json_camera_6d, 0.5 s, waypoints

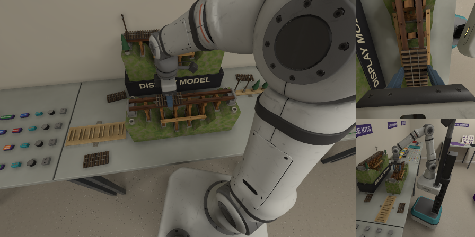R -36 -83 610, 0 54 84, 14 83 -54, 58. Base. Head 10 57. Camera 672, 0 -55 -84
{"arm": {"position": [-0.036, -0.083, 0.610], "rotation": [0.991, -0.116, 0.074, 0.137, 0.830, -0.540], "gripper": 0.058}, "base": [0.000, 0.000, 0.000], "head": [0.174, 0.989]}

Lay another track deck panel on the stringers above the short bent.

{"arm": {"position": [-0.036, -0.083, 0.610], "rotation": [0.990, -0.117, 0.073, 0.138, 0.828, -0.544], "gripper": 0.070}, "base": [0.000, 0.000, 0.000], "head": [0.174, 0.989]}
